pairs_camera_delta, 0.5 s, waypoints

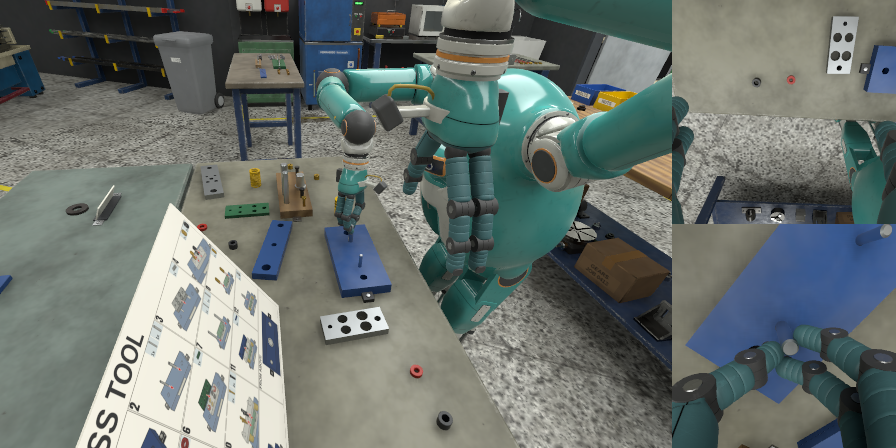R 35 1 846, -6 89 45, -55 35 -76, 0, tips 0 -9 145, 12 15 147, -12 1 144. L 109 -9 382, -3 82 57, -19 -56 81, 126, tips 0 75 145, 12 -74 147, -12 -74 147. Base. Camera 553, 3 -82 -57

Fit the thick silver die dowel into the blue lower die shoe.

R: position x=-2 y=-18 z=-19 rotation rx=+3.6 ry=+0.6 rz=-0.6 grip=+44 thumb thumb_x=+0 thumb_y=-22 thumb_z=+0 index index_x=+0 index_y=+18 index_z=-1 middle middle_x=+0 middle_y=+28 middle_z=+2 | L: position x=+0 y=+0 z=+0 | base forward=+0 left=+0 turn_left=+0.0
